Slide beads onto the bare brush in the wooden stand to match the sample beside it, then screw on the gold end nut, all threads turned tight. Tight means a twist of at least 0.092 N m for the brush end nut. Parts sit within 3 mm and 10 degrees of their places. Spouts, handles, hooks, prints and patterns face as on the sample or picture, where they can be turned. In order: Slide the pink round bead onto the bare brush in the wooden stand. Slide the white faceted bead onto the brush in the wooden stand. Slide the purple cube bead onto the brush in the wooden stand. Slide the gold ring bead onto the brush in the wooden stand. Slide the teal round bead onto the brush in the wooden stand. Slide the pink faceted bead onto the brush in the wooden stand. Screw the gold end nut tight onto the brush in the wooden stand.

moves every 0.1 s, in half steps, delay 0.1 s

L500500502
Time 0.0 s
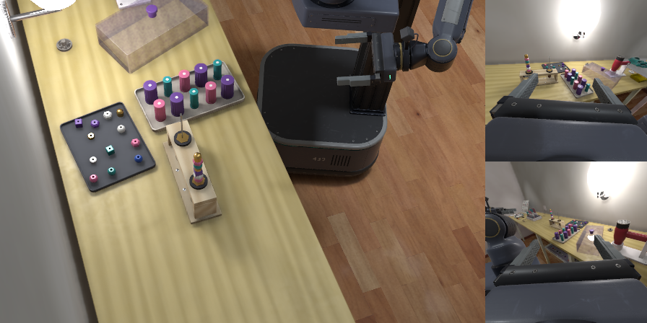C558 R518806681461510408408506539110e571729741 L558807520401516503502496600110e638769587

B499504500
B498514500
L499500498 B496528500
B495541500
B493552500
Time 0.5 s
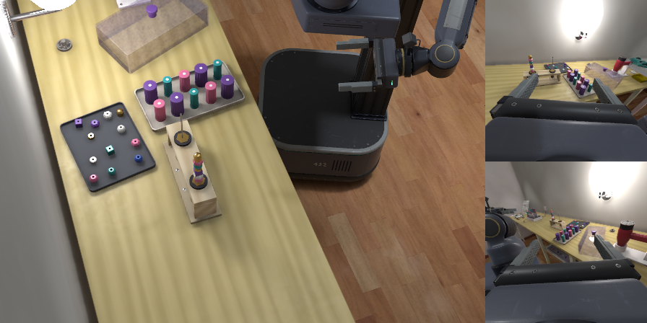C558 R518806673461510408408506539110e572729735 L558807513401516503502496600110e638769582

B492558500
B492560500
B492558500
R497500505 B493554500
B494545500
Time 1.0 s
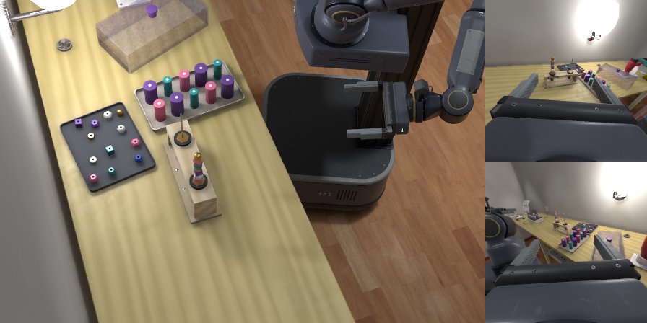C558 R521806641461510408408506539110e574729704 L561807480401516503502496600110e641769551

B496534500
B497522500
hold
hold
hold
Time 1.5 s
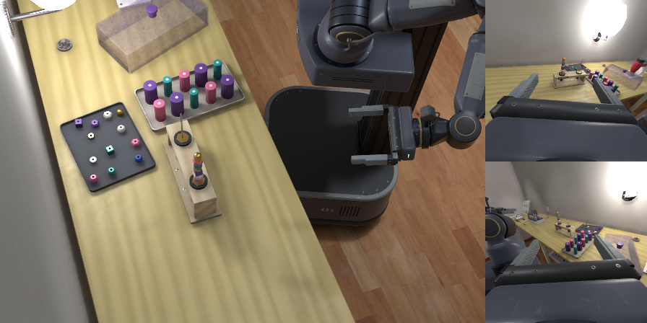C558 R522806628462510408408506539110e575729688 L562807467401516503503496600110e642769535

hold
hold
hold
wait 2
L498498500
L497494497499500498500
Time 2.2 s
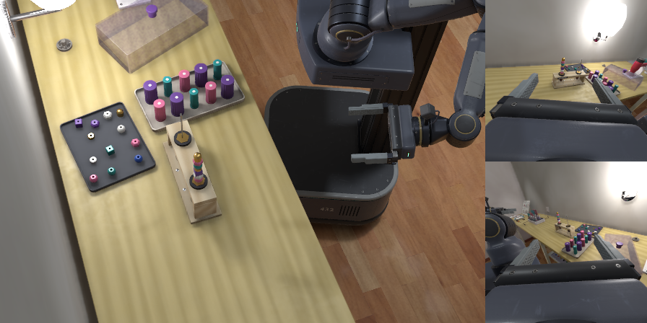C558 R522806628462510408408506539110e575729689 L561807468401516503502496600110e642769535

L491486494497498495500
L486478488498498493500
L479470485496498491500
L472464481494496490500
L464456477493494488500e462448495
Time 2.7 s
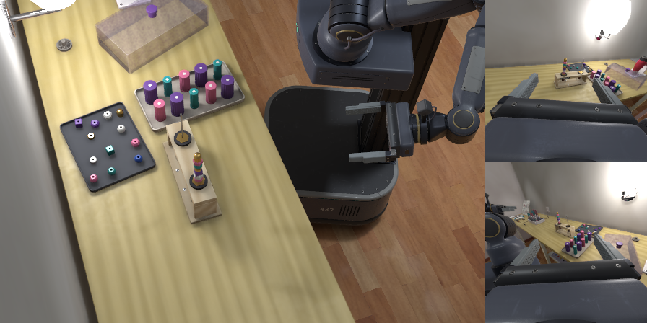C558 R522806628461510408408506539110e575729689 L559803465402521502501498600110e639765534

L456452477493496486500e452440492
L444448478492496484500e446440493
L433448479492496484500e440442493
L420446482491496485500e430440493
L409450486491498485500e421440493
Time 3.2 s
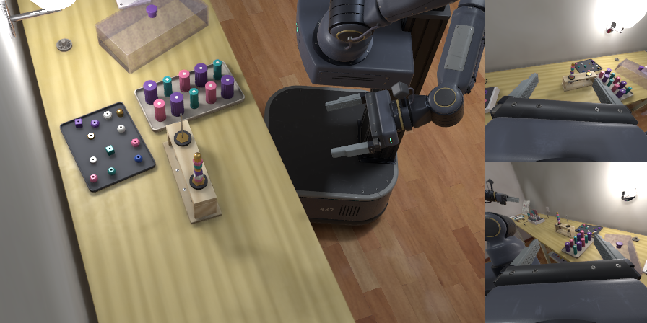C558 R522806628461510408408506539110e575729689 L545790459406534496498505600110e625749532

L395454491492498484500e413442493
L387462499494498484500e408448496
L372470508494500484500e398452496
L369486513495502486500e396460495
L365498520495502486500e392468494
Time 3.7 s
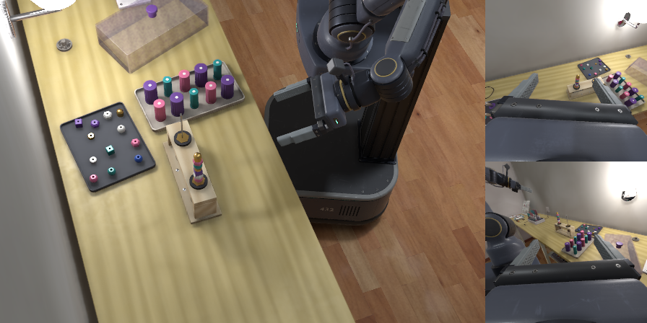C558 R521806628461510408408506539110e575729689 L516779457413548492498512599110e601734531

L361512528497502487500e392476496
L362526534501502488500e390484496
L371538540503502488500
L377548546503504488500
L387556548505504489500e402508498
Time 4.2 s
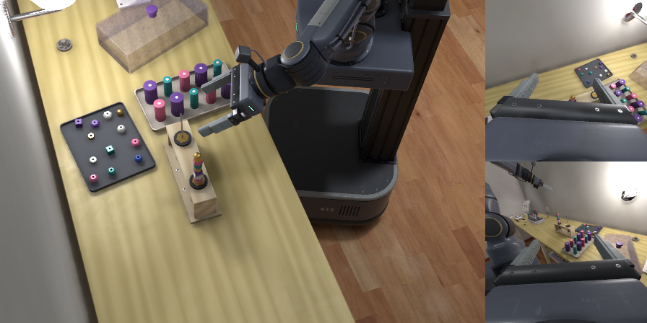C558 R521806628461510408408506539110e575729689 L479784465419559494502513599110e571728529

L395566550507502489500e410514498
L410568548506500491500e418518498
L420568550508502492500e424520500
L435564546508502492500e436522499
L449558541506500493500
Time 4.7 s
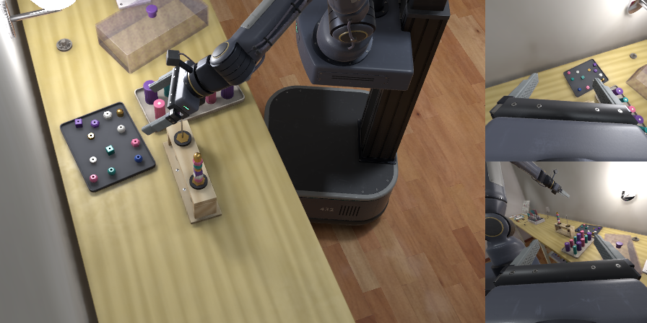C558 R521806629461510408408506539110e575729689 L451802478426567500505506600110e546732529

L458552537505500495500
L468540529505500497500
L478530521505500497500
L488518514
L496508507
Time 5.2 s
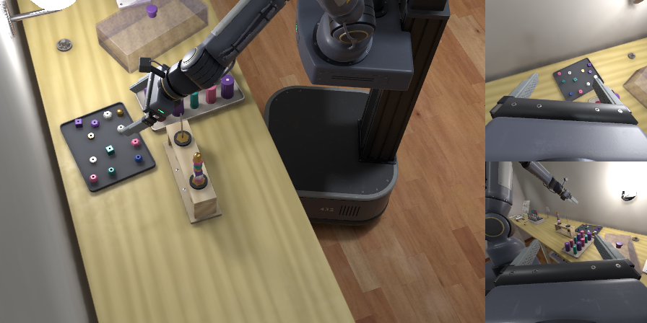C558 R521806628462510408408506539110e575729689 L440815486429570504506500600110e534737529

hold
hold
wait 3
L504496501
L506496501
hold
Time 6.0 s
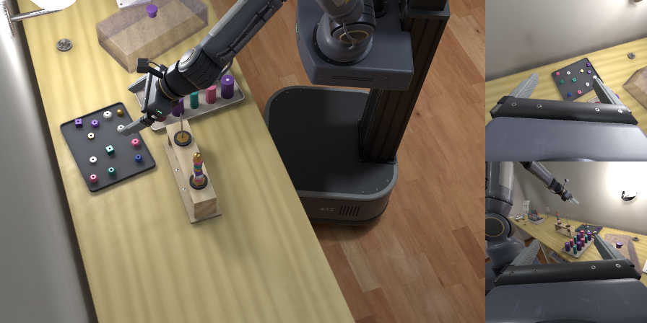C558 R521806628462510408408506539110e575729689 L439816487429570504506500600110e534738529

L502498500
hold
L500500500500500498460
L494508501500496500460
L482520500500490500460
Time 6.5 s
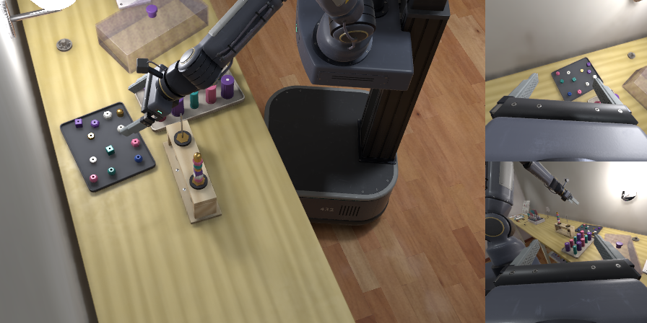C558 R521806628462510408408506539110e575729689 L439816487430571504505500600110e533738529

L465540500500480502500
L453558497500472502460
L451574496500466502460
L456584495499464504461
L464588495499464504500
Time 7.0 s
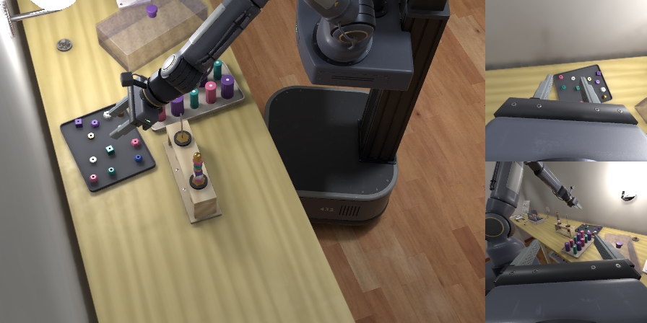C558 R521806629461510408408506539110e575729689 L428832486430570487482500598046e522744531

L470590495497464503500
L478586497498468501500
L485576494500472502500
L485568494499474504500
L483570494499472504500
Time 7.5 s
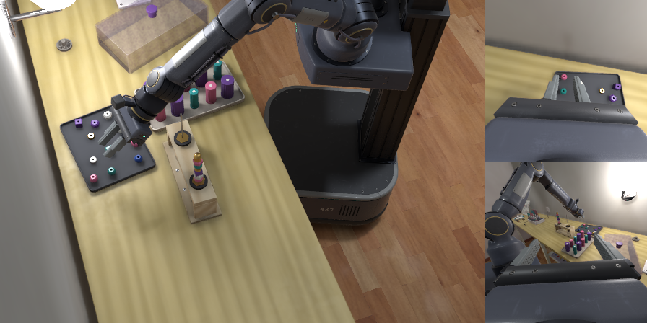C558 R521806629462510408408506539110e575729689 L421855485435568466454500589028e514758520

L484568500500474502500
L487554501500480502500
L494534501500486502500
L498516500
L500504500500498500500
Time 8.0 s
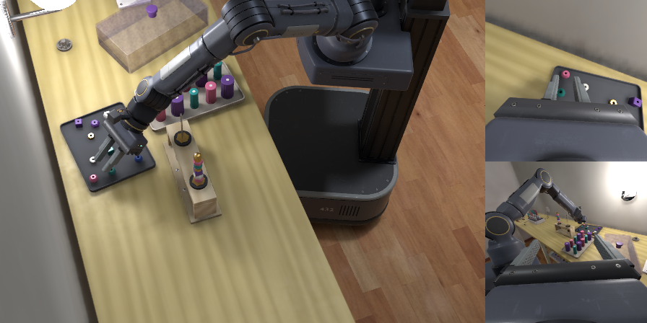C558 R521806628462510408408506539110e575729689 L418870484442567454438500579028e505772517

L502498500
hold
hold
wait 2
L495506495
L486516488
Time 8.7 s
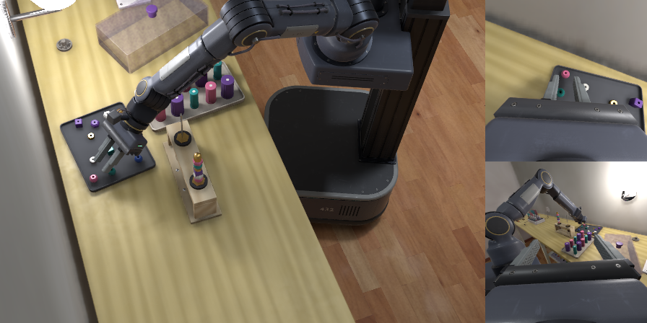C558 R521806629462510408408506539110e575729689 L417870484442567454438500578028e505773518

L480528483500500502500
L476530480
L480524483
L487516486
L493506494
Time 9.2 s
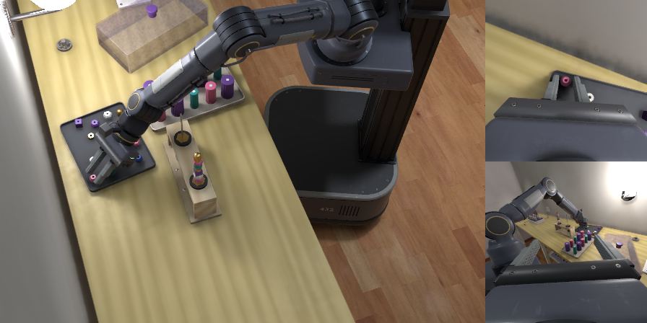C558 R521806628461510408408506539110e575729689 L412877479442567454438499578028e501782517

hold
L502496500
L504498501498498500489
L502498500
L501498502500500500500
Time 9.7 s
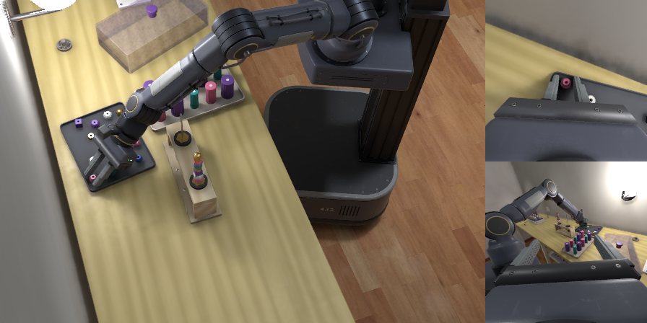C558 R521806628462510408408506539110e575729689 L411878479442567453437500578028e500784517

hold
hold
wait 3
L505488503
L511474507
L519454515
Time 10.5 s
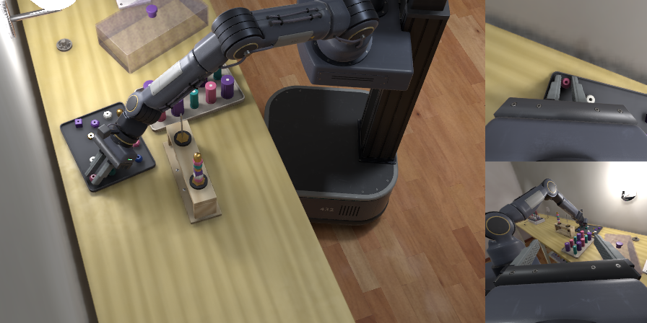C558 R521806628462510408408506539110e575729689 L411877479442567453437500578020e501783517

L530440522500496500500e519438513
L542428529500492500500e528424519
L553422536500490500500
L557422537500488500500
L559420537500486500500
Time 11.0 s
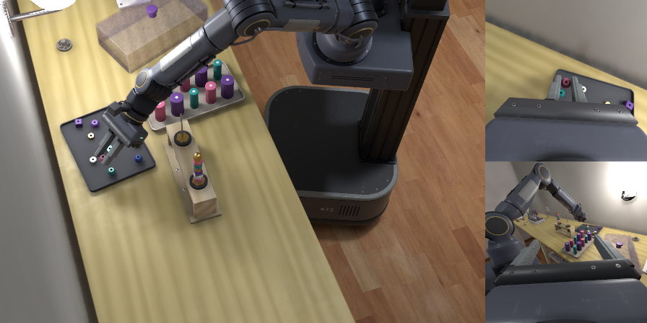C558 R521806629462510408408506539110e575729689 L420861485444567451434500575020e507766520

L562424534500486500500
L569426531500486500500
L577432523500486498500
L584434517500486498500
L588442509500486500500
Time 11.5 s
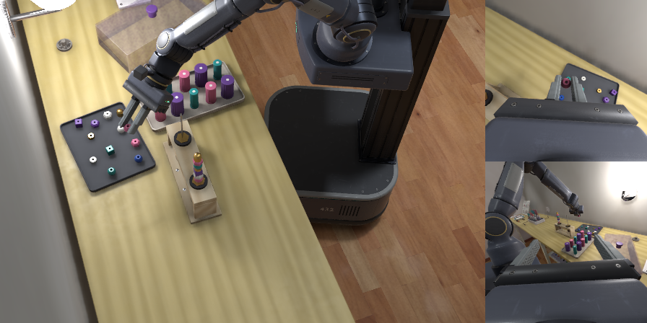C558 R521806629462510408408506539110e575729689 L437841494450567444425500566020e522747525

L592450504500486500500
L587460497500486498500
L578468494500488498500
L559478494500492500500
L542486496500494500500
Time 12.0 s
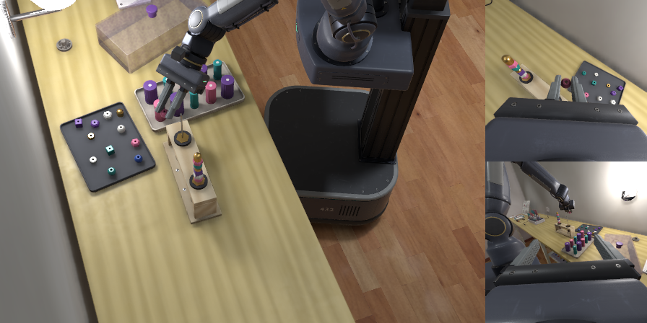C558 R521806629462510408408506539110e575729689 L460829495457567439418500557020e541735526

L526492496
L511496498
hold
L502498500
hold
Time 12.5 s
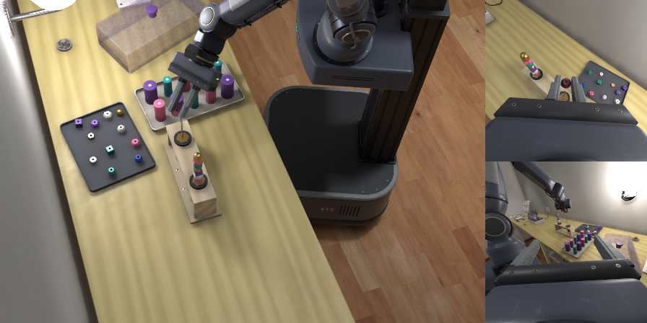C558 R521806629462510408408506539110e575729689 L466827494459567438417500555020e546733527

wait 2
L505498505
L508500510
L509502513
L509504513
L506506508
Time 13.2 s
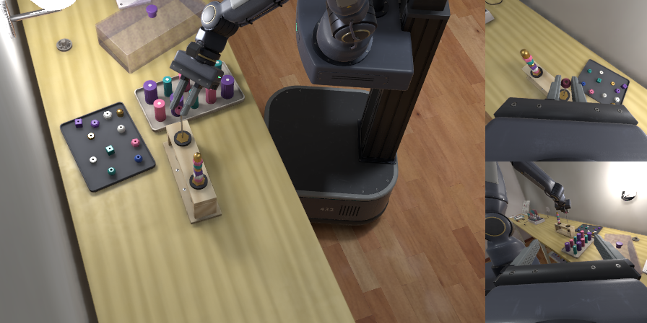C558 R521806629462510408408506539110e575729689 L467827496459567438417500555020e546733527

L503508503
L504510501
L504512501
L502512500
L502516500
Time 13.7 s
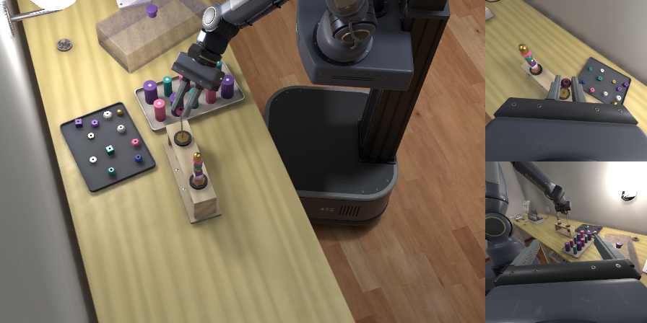C558 R521806629462510408408506539110e575729689 L467830497459567438417500555020e545734527

L502526500
L502536500
L502546500
L502552500
L502558500
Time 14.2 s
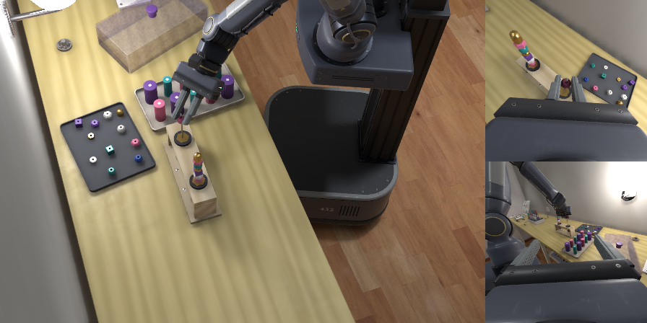C558 R521806629462510408408506539110e575729689 L467840497459567438417500555020e538737526

L502556500
L502548500
L504540501
L502524500
L502514500500500500508
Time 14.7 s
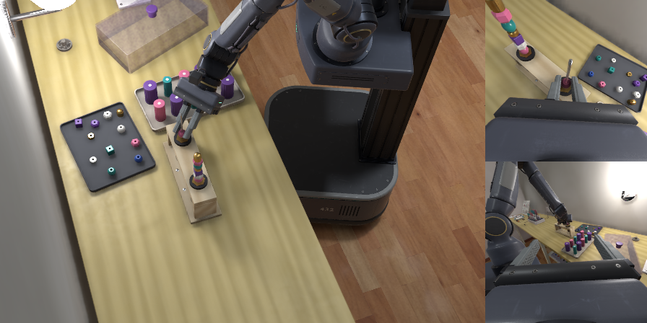C558 R521806629462510408408506539110e575729689 L467853497459567438417500555020e527744524

hold
hold
hold
hold
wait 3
L508490508
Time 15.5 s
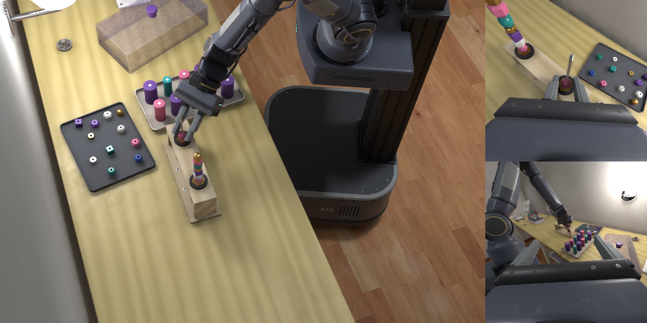C558 R521806629462510408408506539110e575729689 L467855497459567438417500555028e525745524

L512480517
L511470531500502498500
L503468540502506499500
L477486544505514495500
L446508542506520491500
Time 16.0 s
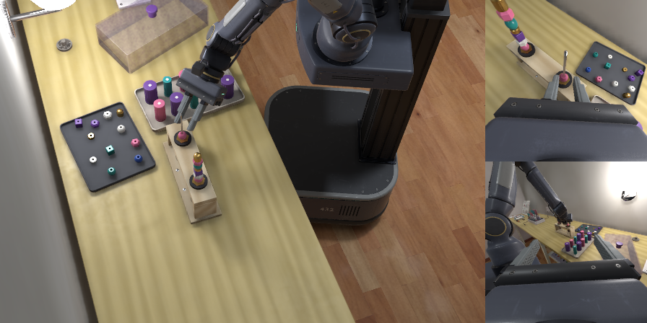C558 R521806629462510408408506539110e575729689 L468849503458568439418500557028e529741526

L419526544509526490500
L406534547509530488500
L402536548511530488500
L404534548511530488500
L404536548511532488500
